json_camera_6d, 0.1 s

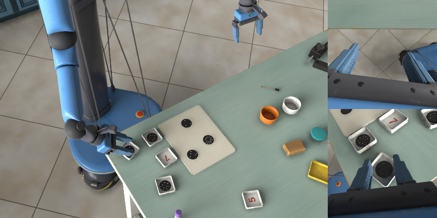R -130 137 1491, 74 32 59, 10 82 -57, 45. L 345 -306 1676, 14 71 69, -93 34 -16, 94. Base. Camera 1342, 3 -57 -82
{"right": {"position": [-0.130, 0.137, 1.491], "rotation": [0.663, -0.478, -0.576, 0.098, 0.818, -0.566], "gripper": 0.045}, "left": {"position": [0.345, -0.306, 1.676], "rotation": [0.350, 0.617, -0.705, -0.926, 0.341, -0.162], "gripper": 0.094}, "base": [0.000, 0.000, 0.000]}

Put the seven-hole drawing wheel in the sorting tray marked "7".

{"right": {"position": [-0.129, 0.141, 1.498], "rotation": [0.664, -0.473, -0.579, 0.089, 0.819, -0.567], "gripper": 0.045}, "left": {"position": [0.345, -0.305, 1.676], "rotation": [0.350, 0.617, -0.705, -0.926, 0.341, -0.162], "gripper": 0.094}, "base": [0.000, 0.000, 0.000]}
